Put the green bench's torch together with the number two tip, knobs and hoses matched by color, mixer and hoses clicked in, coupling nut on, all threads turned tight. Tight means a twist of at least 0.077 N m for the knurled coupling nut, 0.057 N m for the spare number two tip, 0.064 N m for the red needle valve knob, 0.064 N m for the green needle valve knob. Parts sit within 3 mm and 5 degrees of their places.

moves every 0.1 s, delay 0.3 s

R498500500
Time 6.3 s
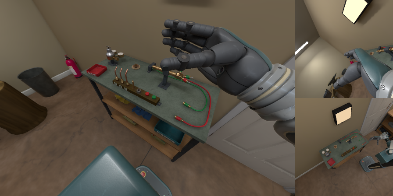C550 R508516293401493512513489599096t515488623i521606624m504606625r487607622l472604602e605581237 E540549

hold
Ri501500500r500489501l500498501
Ri502500500m501500500r500458494l502476507
Rm502500500r502436467l506446496
Rm502500500r503448447l507438468
Ri501500500r502476454l504461454
Rr501496475l502487462
Rr500500493l500501483
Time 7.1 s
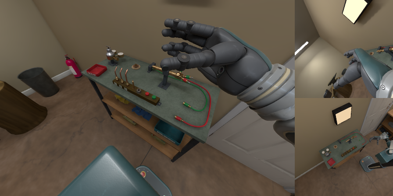C550 R508516293401493512513489599096t515488623i522605624m504606625r487579621l473591608e605581237 E540549

hold
Rr500500498 E492501
Rl501500499 E471502
E441504
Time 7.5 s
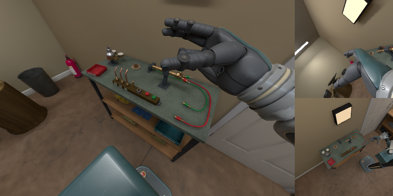C550 R508516293401493512513489599096t515488623i524605624m506606625r490540568l478539562e605581237 E540549

E408507
E380509
E359511
E348511
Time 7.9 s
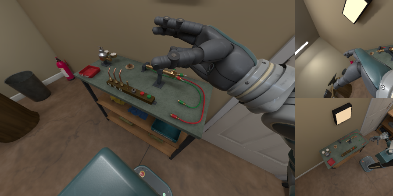C550 R504516293400493506507489599096t515488623i524605624m506606625r490540566l479539560e605581244 E536550

E348511
E359511
E380509
E410507
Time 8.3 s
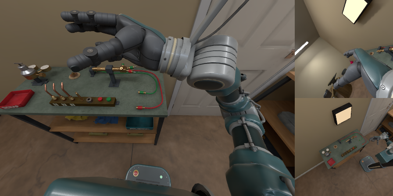C553 R467515285414493449450489586096t515488623i524605624m506606625r490540566l479539560e578580301 E502552

E445504
hold
hold
hold
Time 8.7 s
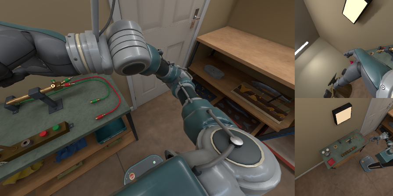C555 R443514261453493412412489547096t515488623i524605624m506606625r490540566l479539560e529579332 E470555

hold
hold
hold
hold
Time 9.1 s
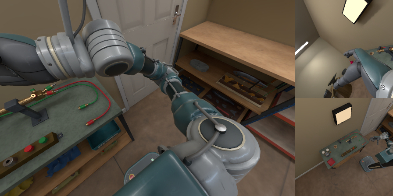C556 R440514255462493408408489539096t515488623i524605624m506606625r490540566l479539560e519579335 E465555

R500498498
R500494498e502494500
R500489498e502489500
R500485498e502485500
R499481498e501482500
R499477498e500478500
R500474498e499475501
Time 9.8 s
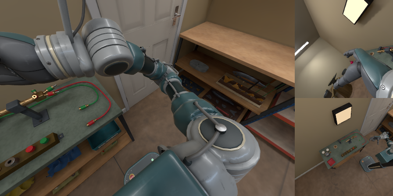C556 R440514255462493408408489539096t515488623i524605624m506606625r490540566l479539560e519579335 E465555

R500478498e500479501
R500482498e502483500
R499481498e502482500
R500479498e501479500
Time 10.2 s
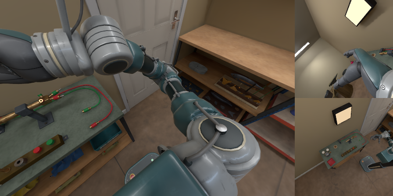C556 R440513255462493408408489539096t515488623i524605624m506606625r490540566l479539560e518577335 E465555

R500482498e502482500
R500483498e502484500
R499482498e501483500
R499483498e502483499
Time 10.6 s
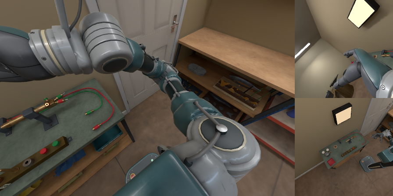C556 R440512255462493408408489539096t515488623i524605624m506606625r490540566l479539560e518577335 E465555

R499481498e502482500
R500480498e502481500
R500480497e502481500
R500480497e502480500
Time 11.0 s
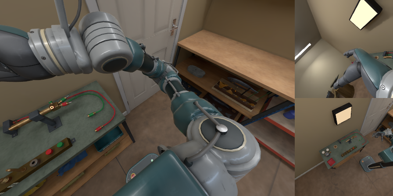C556 R440512255462493408408489539096t515488623i524605624m506606625r490540566l479539560e518577335 E465555

R500480498e502480500
R500481498e502481500
R499480498e501481500
R499480498e501481500
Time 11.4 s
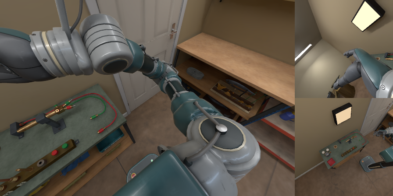C556 R440513255462493408408489539096t515488623i524605624m506606625r490540566l479539560e518578335 E465555

R500480498e501481500
R500482498e502483500
R500482498e502482500
R499483497e502484500
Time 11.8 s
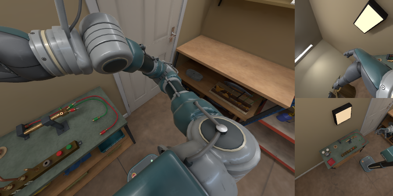C556 R440512255462493408408489539096t515488623i524605624m506606625r490540566l479539560e518577335 E465555

R499482497e502483499
R500480497e502480500
R500480498e502480500
R500481498e502482500
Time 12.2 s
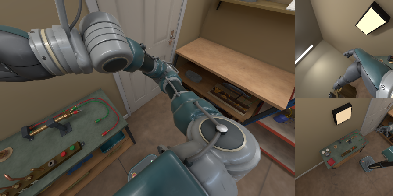C556 R440512255462493408408489539096t515488623i524605624m506606625r490540566l479539560e518577335 E465555

R499483498e503484499
R499486498e505486499
R500491498e504491499
hold
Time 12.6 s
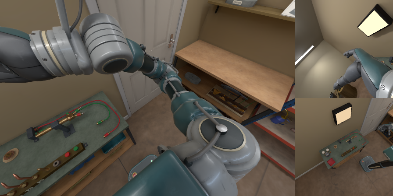C556 R440513255462493408408489539096t515488623i524605624m506606625r490540566l479539560e518578335 E465555

hold
hold
R499499497
hold
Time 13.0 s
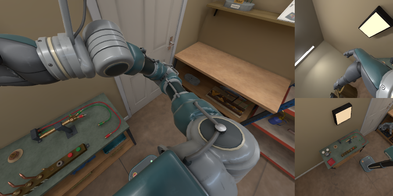C556 R440514255462493408408489539096t515488623i524605624m506606625r490540566l479539560e519579335 E465555

hold
B500502500
B501507501
B502513503
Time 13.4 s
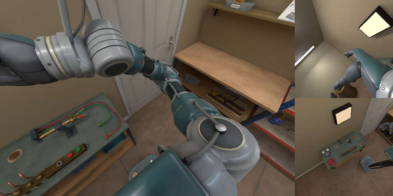C556 R440514255462493408408489539096t515488623i524605624m506606625r490540566l479539560e519579334 E465555

B503519504
B504524505
B505529506
B505534507
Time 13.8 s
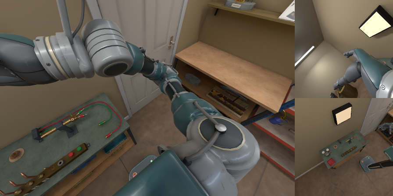C556 R440514255462493408408489539096t515488623i524605624m506606625r490540566l479539560e517579334 E465555

B506539508
B506543508
B507547509
B507551510
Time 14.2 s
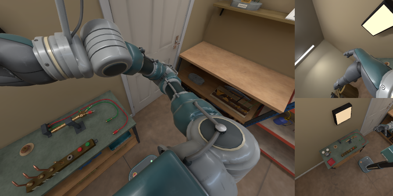C556 R439514255462493408408489539096t515488623i524605624m506606625r490540566l479539560e518579334 E465555

B508555512
B508558512
B509561512
B509563513
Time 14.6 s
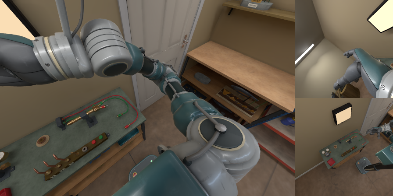C556 R440514255462493408408489539096t515488623i524605624m506606625r490540566l479539560e515579333 E465555

B510566513
B510567514
B510569514
B510570514
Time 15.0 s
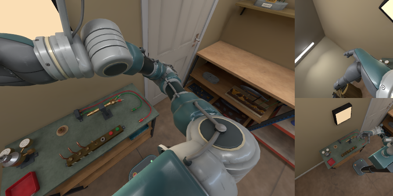C556 R440514255462493408408489539096t515488623i524605624m506606625r490540566l479539560e518579334 E465555

B510570514
B510570514
B510570514
B510569514
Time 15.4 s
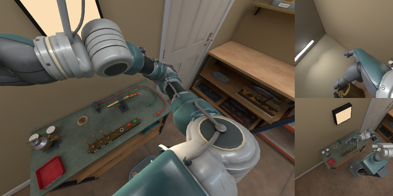C556 R440514255462493408408489539096t515488623i524605624m506606625r490540566l479539560e515579333 E465555

B510567514
B509566513
B509564513
B509561512
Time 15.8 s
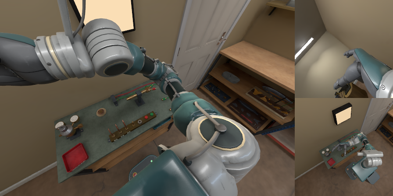C556 R440514255462493408408489539096t515488623i524605624m506606625r490540566l479539560e519579334 E465555

B509558512
B508555511
B507551510
B507547509
